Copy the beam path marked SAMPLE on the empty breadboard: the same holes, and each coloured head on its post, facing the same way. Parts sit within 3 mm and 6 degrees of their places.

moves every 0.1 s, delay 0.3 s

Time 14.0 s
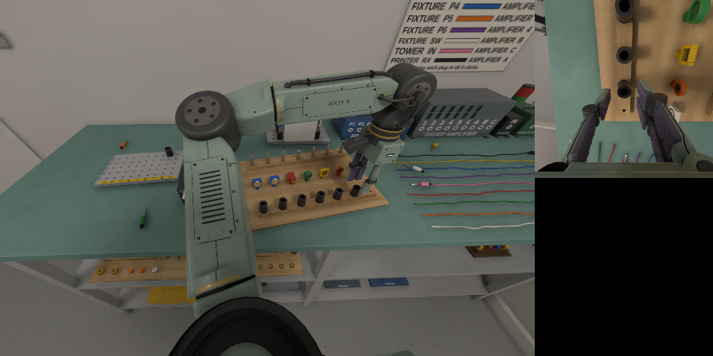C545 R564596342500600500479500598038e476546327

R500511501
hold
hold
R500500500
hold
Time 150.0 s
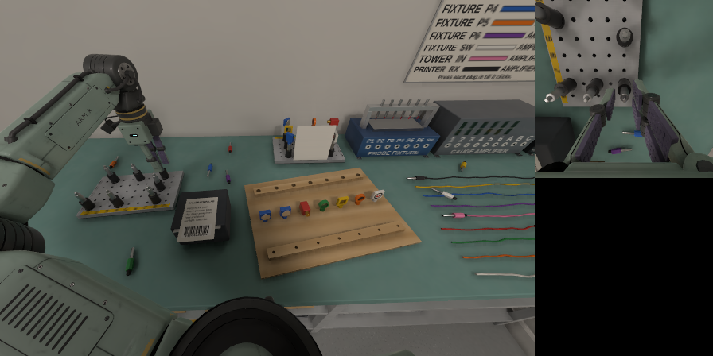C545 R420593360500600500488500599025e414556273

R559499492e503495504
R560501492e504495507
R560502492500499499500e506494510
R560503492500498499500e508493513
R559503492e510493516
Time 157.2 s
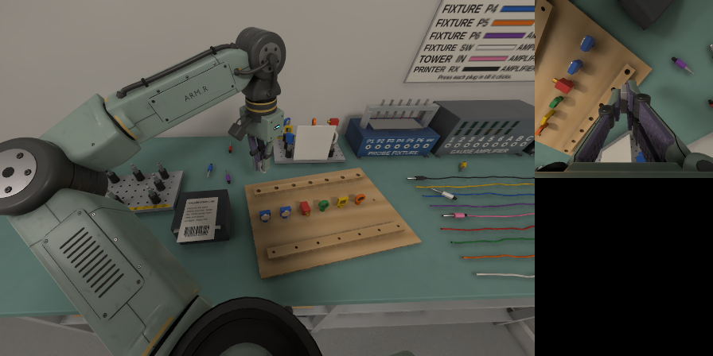C545 R495583346501600500423500564007e426548293

R440496505500487501500e487502472
R442497506500488500500e492494474
R442497506500488501500e496487474
R440496505500488501500e497490478
R440496506501488501500e496499485
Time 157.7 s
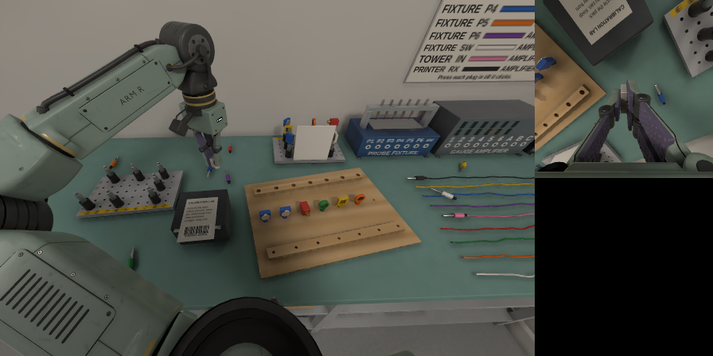C545 R464581349500600500411501545007e417550277

R440497506501488501500e497501491
R440497506500488501500e498502495
R441497506500488501500
R440497506500487501500e501500504
R441498506500487501500e503498507
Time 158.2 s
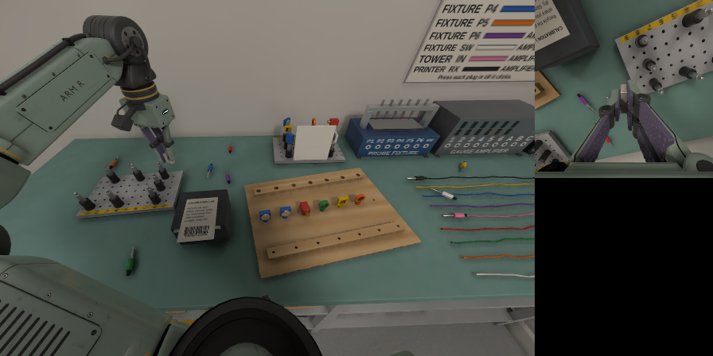C545 R433579352501600500403501525007e415547268

R441497506501488501500e504498512
R443499506501489501500e505500517
R447503506500489501500e507501519
R457506505500491501500
R470509504500493501500
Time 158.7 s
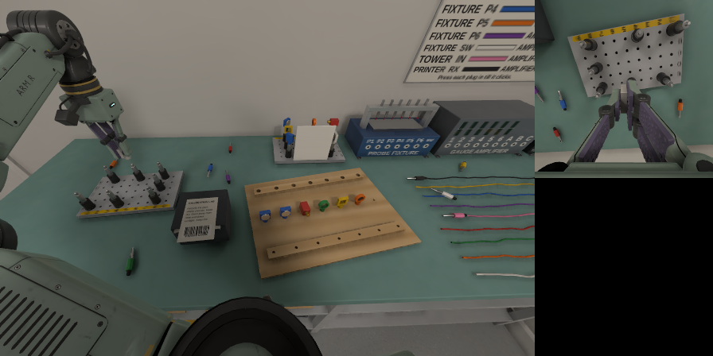C545 R402577354501600500400501504007e416547271

R485510503500496501500
R495508502500498502500
hold
R500500501
hold
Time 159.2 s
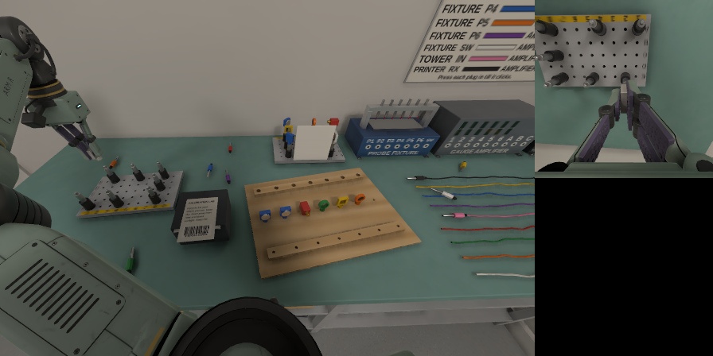C545 R383580356501600500401501489007e418549279

hold
R501507500
R501513500
R500515500
R500511500500500499500
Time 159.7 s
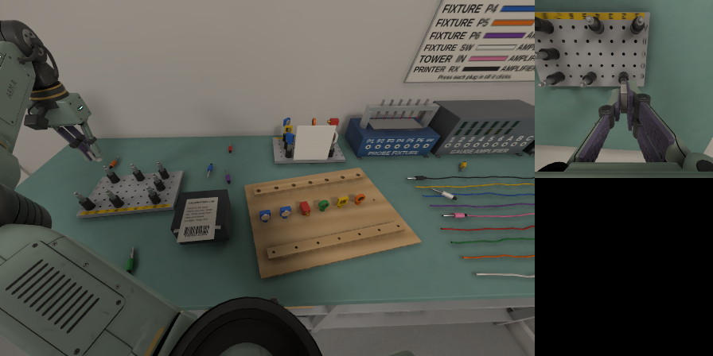C545 R382581356500600500401500488007e418549279

R500510500
R500508500
R500505500
R500502500
hold
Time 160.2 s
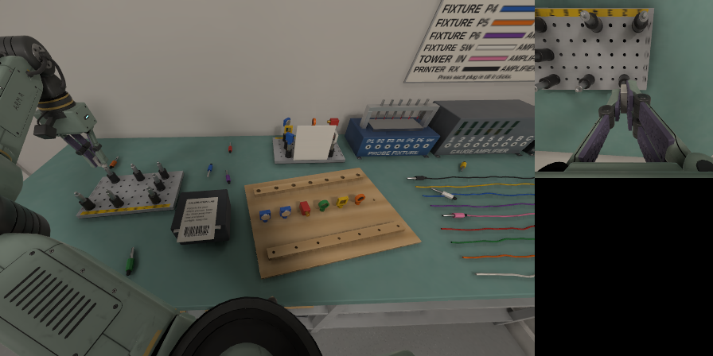C545 R382587356500600500401500488007e416553277

hold
hold
R500501500500500500518
hold
hold
hold
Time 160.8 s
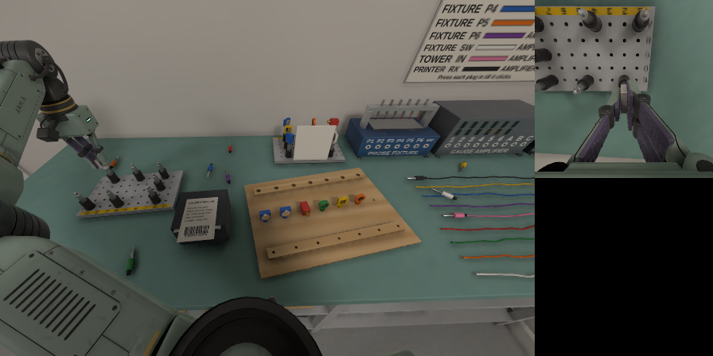C545 R382588356500600500401500488007e416553277

hold
hold
R500499500
R500494500
R501487500
R506477499500502500500
